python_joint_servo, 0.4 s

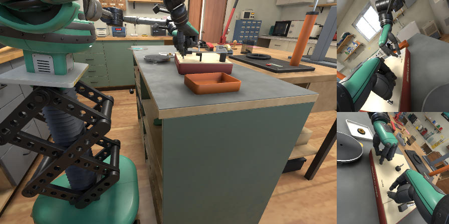R joints 109 24 -100 104 68 -56 53, 495 80 940, 1 2 -100, 79 61 2, 0, tips 15 37 125, 16 55 126, 7 44 74, -10 40 66, -21 39 59. L joints 77 66 -73 89 141 -61 -78, 518 203 923, 7 -41 -91, -14 90 -42, 0, tips 21 -44 80, 17 -50 125, 6 -44 74, -10 -40 66, -22 -38 60. Torso joints 215. Base. Camera 240 -681 1057, 21 86 -47, 97 -23 1
right.servo_j([1.899, 0.416, -1.739, 1.820, 1.185, -0.974, 0.926])
right.gripper.move(0.000)
right.move_thumb(0.015, 0.037, 0.125)
right.move_index(0.016, 0.055, 0.126)
right.move_middle(0.007, 0.044, 0.074)
right.move_ring(-0.010, 0.040, 0.066)
right.move_little(-0.021, 0.039, 0.059)
left.servo_j([1.341, 1.150, -1.279, 1.554, 2.458, -1.063, -1.362])
left.gripper.move(0.000)
left.move_thumb(0.021, -0.044, 0.080)
left.move_index(0.017, -0.050, 0.125)
left.move_middle(0.006, -0.044, 0.074)
left.move_ring(-0.010, -0.040, 0.066)
left.move_little(-0.022, -0.038, 0.060)
torso.move(0.215)
base.move(0.000, 0.000, 0.000)

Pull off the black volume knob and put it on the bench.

right.servo_j([1.929, 0.416, -1.729, 1.812, 1.231, -0.982, 0.904])
right.gripper.move(0.021)
right.move_thumb(0.015, 0.021, 0.125)
right.move_index(0.015, 0.073, 0.126)
right.move_middle(0.007, 0.044, 0.075)
left.servo_j([1.330, 1.136, -1.291, 1.541, 2.446, -1.057, -1.371])
left.move_index(0.016, -0.053, 0.126)
left.move_middle(0.006, -0.044, 0.075)
